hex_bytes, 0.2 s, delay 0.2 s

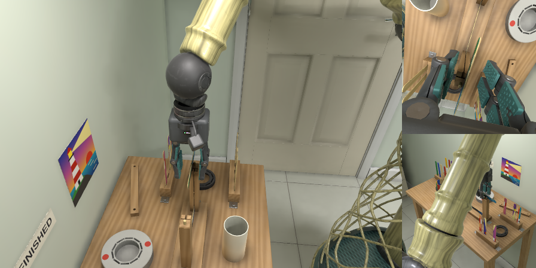R -22 499 541, 0 100 -1, -100 0 9, 43. Base. Camera 691, 0 60 80, 100 0 0

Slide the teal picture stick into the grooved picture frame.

7FD80A80580080C801FFF800800800
